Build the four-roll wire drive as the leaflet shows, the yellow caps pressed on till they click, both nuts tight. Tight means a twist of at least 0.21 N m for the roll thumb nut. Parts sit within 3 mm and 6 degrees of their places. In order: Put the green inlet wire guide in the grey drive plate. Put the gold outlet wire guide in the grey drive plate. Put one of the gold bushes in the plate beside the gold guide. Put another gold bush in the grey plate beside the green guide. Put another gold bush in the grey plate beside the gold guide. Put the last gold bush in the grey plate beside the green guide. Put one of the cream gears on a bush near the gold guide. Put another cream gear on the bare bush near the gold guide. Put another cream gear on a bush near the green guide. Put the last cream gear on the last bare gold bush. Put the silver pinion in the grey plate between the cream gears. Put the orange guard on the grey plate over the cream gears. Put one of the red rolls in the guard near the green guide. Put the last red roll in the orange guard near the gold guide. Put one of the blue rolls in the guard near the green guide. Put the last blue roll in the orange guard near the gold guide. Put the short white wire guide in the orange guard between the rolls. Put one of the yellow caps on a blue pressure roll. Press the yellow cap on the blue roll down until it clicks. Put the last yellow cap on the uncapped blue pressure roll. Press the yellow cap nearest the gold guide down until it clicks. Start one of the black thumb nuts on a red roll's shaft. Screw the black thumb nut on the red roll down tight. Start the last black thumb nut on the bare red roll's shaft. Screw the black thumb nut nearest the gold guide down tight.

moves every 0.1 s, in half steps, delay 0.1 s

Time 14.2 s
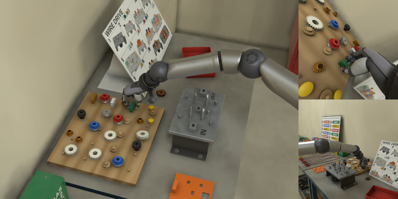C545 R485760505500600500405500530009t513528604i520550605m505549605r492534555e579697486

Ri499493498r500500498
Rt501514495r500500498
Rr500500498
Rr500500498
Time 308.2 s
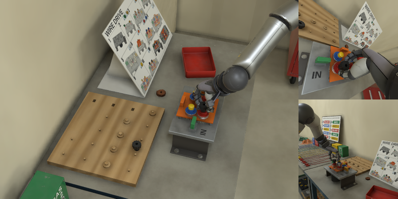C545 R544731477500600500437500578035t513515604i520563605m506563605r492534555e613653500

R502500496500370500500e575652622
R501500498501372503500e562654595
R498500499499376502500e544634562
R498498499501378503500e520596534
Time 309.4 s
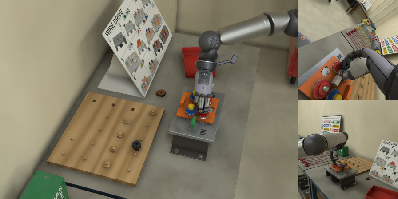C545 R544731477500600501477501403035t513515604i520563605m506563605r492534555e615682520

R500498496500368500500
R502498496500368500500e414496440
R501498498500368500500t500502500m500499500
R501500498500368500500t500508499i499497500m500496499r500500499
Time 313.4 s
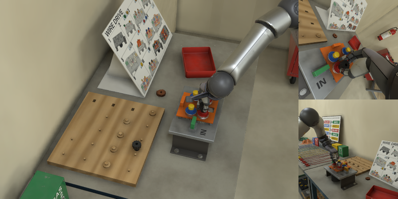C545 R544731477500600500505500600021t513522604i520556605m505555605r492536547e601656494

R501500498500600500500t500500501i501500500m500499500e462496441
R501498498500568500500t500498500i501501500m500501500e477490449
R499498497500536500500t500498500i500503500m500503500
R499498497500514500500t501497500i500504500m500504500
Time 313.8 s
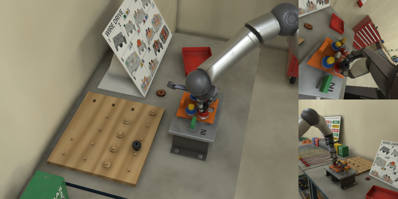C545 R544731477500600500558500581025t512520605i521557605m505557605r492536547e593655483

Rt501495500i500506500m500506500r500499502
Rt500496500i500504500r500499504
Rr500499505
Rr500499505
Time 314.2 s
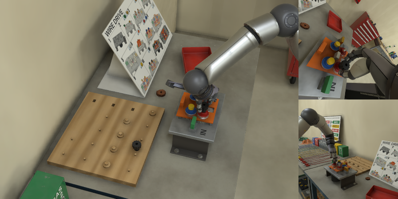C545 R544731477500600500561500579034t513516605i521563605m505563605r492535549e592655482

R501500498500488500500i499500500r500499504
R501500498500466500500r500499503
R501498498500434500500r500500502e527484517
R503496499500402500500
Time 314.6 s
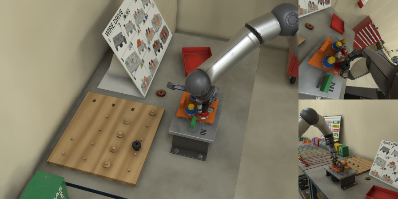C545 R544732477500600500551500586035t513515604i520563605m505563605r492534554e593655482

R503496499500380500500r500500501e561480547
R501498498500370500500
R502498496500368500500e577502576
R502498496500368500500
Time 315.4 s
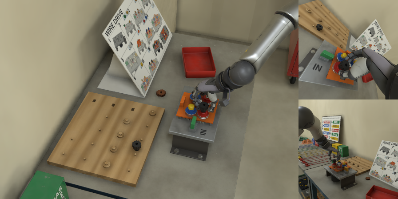C545 R544731477501600500415501553035t513515604i520563605m505563605r492534555e617656505

R500500500499370502500e562656592
R499500502499374502500e542628557
R500498500501378503500e519584528
R500498500501380503500
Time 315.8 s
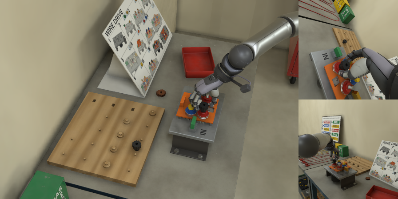C545 R544731477501600499403501477035t513515604i520563605m505563605r492534555e628682523

R500498500501378503500
R498498499500374500500
R499498497500370500500
R498498495499366502500
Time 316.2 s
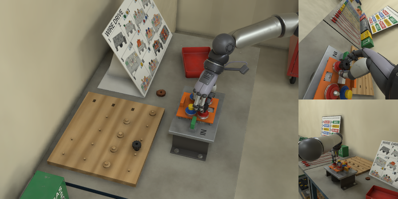C545 R544731477501600501437501423035t513515604i520563605m505563605r492534555e625686523

R498498495497366501500
R500498496497366501500
R500498496497366501500
R500498496499366502500e406496442
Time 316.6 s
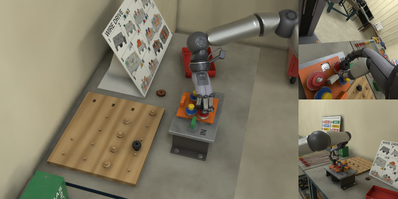C545 R544731477500600500523500403035t513515604i520563605m505563605r492534555e609681517

R500498496500368500500t500504500i500497500m500496500
R501500498502368501500t500505499i500498500m500497499
R501500498502372501500t500504500i500497500m500496500
R501498498502392501500t500504500i500496500m500495500
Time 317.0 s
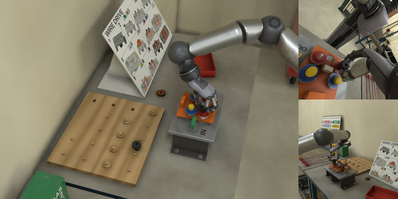C545 R544731477500600499587500451029t513519604i520561605m505560605r492534555e593680506

R501496498501418498500
R503498499501452498500t500504500i500496500m500495500
Rt499500500i500501500m500499500
Rt500507498i500497499m500497498r500500499
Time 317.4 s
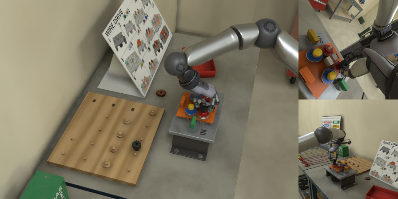C545 R544731477501600499600499495024t513521605i520558605m505556606r492534555e588679500

Rt501514496i499494498m500494497r500500497
Rt502518494i499492498m500492497
R501498498502506501500t502517495
R501498498502526501500i499492498m500492497r500500498
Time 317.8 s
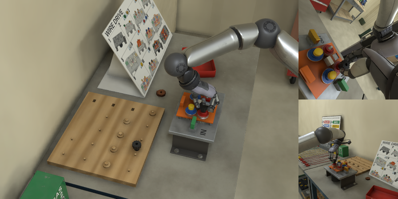C545 R544731477501600500600499496021t513523604i520557605m505556605r492534553e588679500

R503498499502552501500r500500498
R503498499499586502500r500500498
R503498499499612502500r500500498
R503498499500628500500
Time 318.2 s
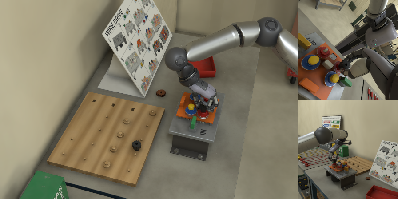C545 R544731477500600500592500461021t512523604i520557605m506556605r492534551e590679503

R503498499500634500500r500500498
R501498498498634499500
R501498498498634499500
R501498498498634499500r500501499e604516556
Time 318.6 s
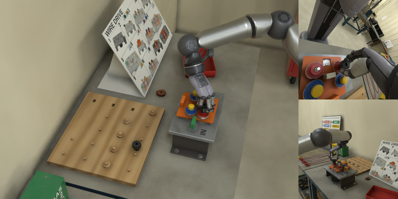C545 R544731477500600501535501406021t512523604i520557605m506556605r492534549e602679512

R501498498500634500500
R501498498499634502500
R502498496499632502500
R502498496499626502500t503516495r500501499e571518520
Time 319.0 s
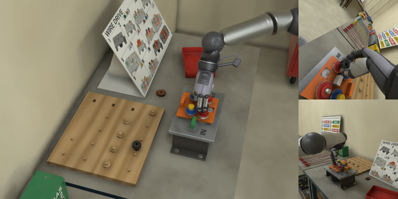C545 R544732477501600501456501410021t512523604i520557605m506556605r492535548e619682521

R502498496499620502500
R500498496499616502500e528506506
R500498496501612503500e506500501
R500498496501616503500e480488494
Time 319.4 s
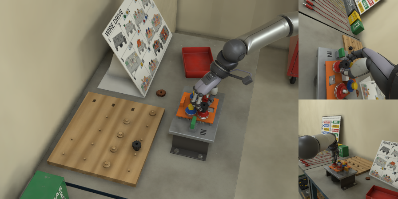C545 R544732477501600500407501464021t512523604i520557605m506556605r492536547e629683523

R500498496501622503500
R500498496501630503500
R499498497501632503500
R499498497502634501500e406414422
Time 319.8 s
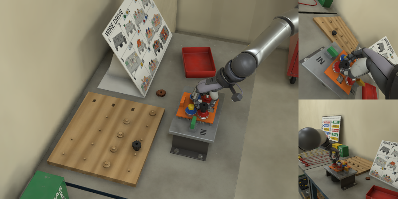C545 R544732477501600499404501527021t512523604i520557605m506556605r492536547e623676520

R497498496502634501500
R497498496503634499500
R498498499503634499500
R498498499503634499500
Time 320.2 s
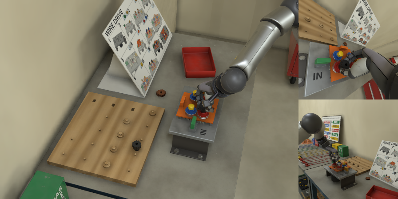C545 R544732477500600499464501593021t512522604i520557605m506556605r492536547e607663506

R499500497503632499500e434486421
R499500497503622499500t502510498i500496499m500496499e449480418
R499498497502602501500t500501500i500499500m500499500e464476424
R499498497502574501500t500499500i500502500m500501500e478480440
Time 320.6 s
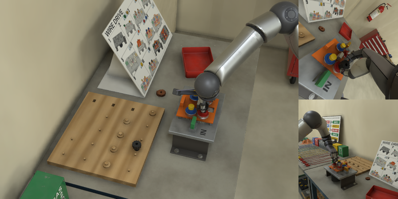C545 R544732477501600500540500592022t512522604i520557605m506556605r492536547e595659491

Rt501498500i500503500m500503500
R501498498500516500500t501497500i500504500m500504500
Rt501496500i500504500
Ri500501500m500503500r500500501
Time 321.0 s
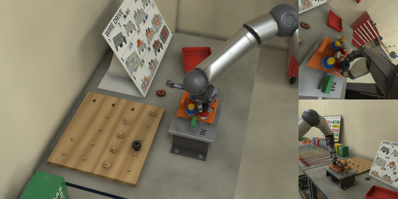C545 R544732477500600500561500579028t512519604i520560605m506560605r492536547e592656484

R501498498t500497500i500501500m500502500r500499504
R501498498500488500500i500501500m500502500r500498505
R501498498500466500500r500498505
R501498498500438500500r500499505
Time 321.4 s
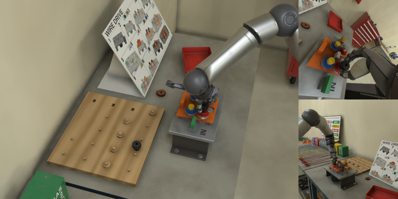C545 R544732477500600500560500580033t512516604i520562605m506562605r492534550e592656484

R501498498500408500500e539480525
R501498498500386500500
R501498498500374500500e564490557
R502498496500372500500
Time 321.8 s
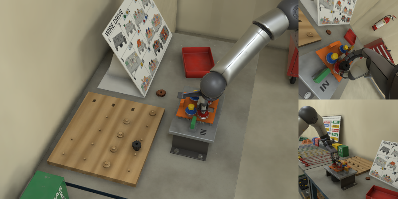C545 R544732477501600500505500600034t512516604i520562605m506563605r492533555e598653487

R502498496499372502500e581516582
R502498496499372502500
R501500498499372502500e590554599
R502500496500372500500e585598612
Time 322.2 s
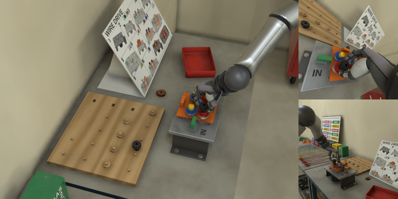C545 R544732477500600499432501573034t512516604i520562605m506563605r492533555e612655501

R500500496502372501500e575648618
R499500497502372501500e563670602
R499500502501374503500
R501500503499378502500
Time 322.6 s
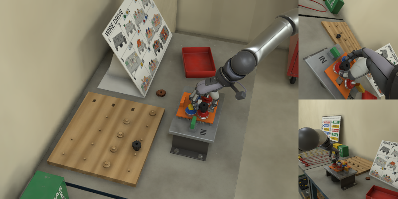C545 R544732476501600500400501503034t512516604i520562605m506563605r492533555e625676520

R500498500499380502500
R500498500502380501500
R498498499501378503500
R498498499499374502500
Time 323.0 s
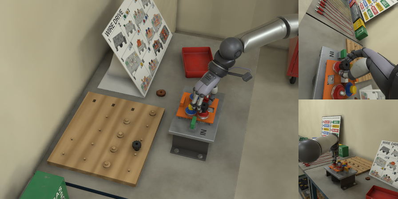C545 R544732477501600501424501435034t512516604i520562605m506563605r492533555e628687524

R499498497497370501500
R500498496497370501500
R498498495499370502500
R498498495499370502500
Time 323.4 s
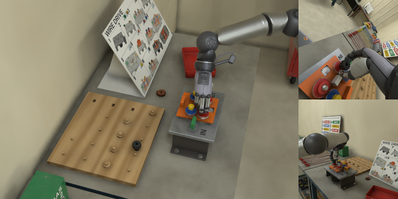C545 R544732477501600500492500400034t512516604i520562605m506563605r492533555e616683520

R500498496500370500500
R502498496500370500500t501503500i500497500m500497500
R502498496500372500500t501507499i500498500e422500442
R501498498500376500500t500504500i500497500m500496500
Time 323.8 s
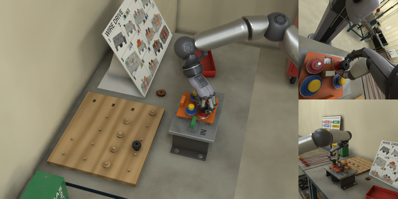C545 R544732477500600500558500419034t512516604i520562605m506562605r492533555e599680510

R501498498500394500500t500504500i500497500m500495500
R501498498502418501500t500497500i500497500m500495500
R501498498502452501500t500497500i500497500m500495500
Ri500497501m500501500
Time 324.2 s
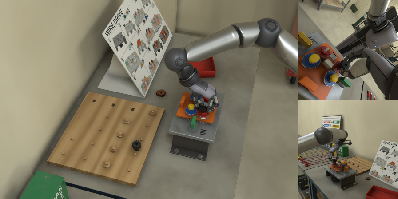C545 R544732477500600499596500473025t513520604i520558605m506557605r492533555e589680502

Rt500505500i500499500m500497499
Rt501516497i499495499m499493497r500501498
Rt502524493i499490497m499488495r500500497
R501498498500506500500t502523492i499489497m499487495
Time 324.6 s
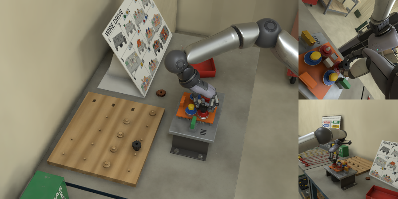C545 R544732477500600500598500482022t513522604i520557605m505556605r492534554e589679501

R503498499500526500500t502523492i498488496m500486495r500500498e507490504
R503498499500550500500i498488496r500500498
R503498499500568500500t501515496i498492498m500490497r500500498
R501498498500576500500t503517495i499492498m500489496r500500498
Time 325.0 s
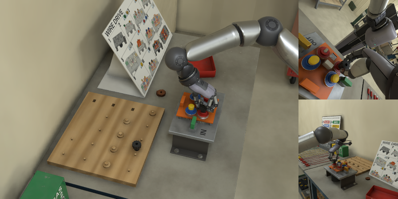C545 R544732477500600500593500464021t512523604i520556605m505556605r492534551e590678502

R501498498500580500500t503516495i499493498m500490496r500500498
R501500498500582500500t503519494i499491497m500489495r500500498
R501498498500578500500t503521493i498490497m500487495r500501498
R501498498500572500500t504523492i498489497
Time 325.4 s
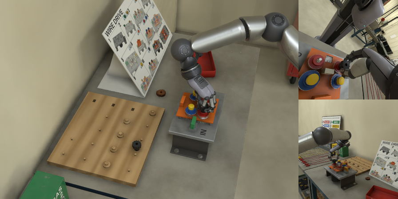C545 R544732477500600500565500424021t512523604i520556605m505556605r492534549e596678508

R501498498500564500500
R501498498500560500500m499486494r500501499
R501500498500558500500
R501500498500556500500
